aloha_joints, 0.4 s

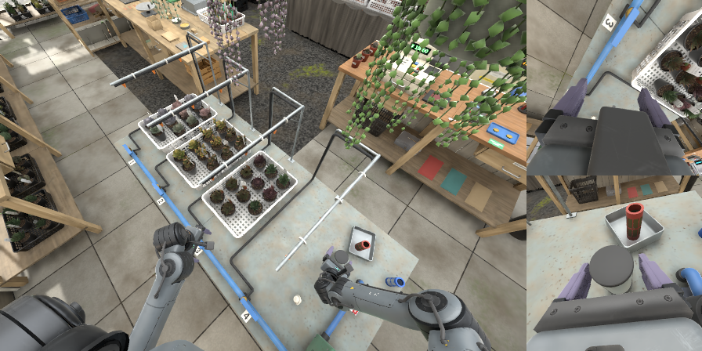R joints 56 19 -147 76 2 -72 -25, 446 -256 74, 77 -28 -57, -34 -94 0, 84. L joints -34 -5 5 134 37 -96 50, 234 289 250, 9 -8 -99, 99 5 9, 94. Torso joints 687. Base. Camera 220 26 1002, 45 19 -87, 40 -92 0
[-0.592, -0.091, 0.083, 2.335, 0.639, -1.679, 0.864, 1.00, 0.985, 0.330, -2.559, 1.321, 0.040, -1.252, -0.435, 0.89, 0.687, 0.000, 0.000, 0.000]

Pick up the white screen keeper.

[-0.592, -0.094, 0.085, 2.333, 0.640, -1.677, 0.861, 1.00, 1.040, 0.468, -2.568, 1.594, 0.390, -1.264, -0.860, 0.89, 0.687, 0.000, 0.000, 0.000]
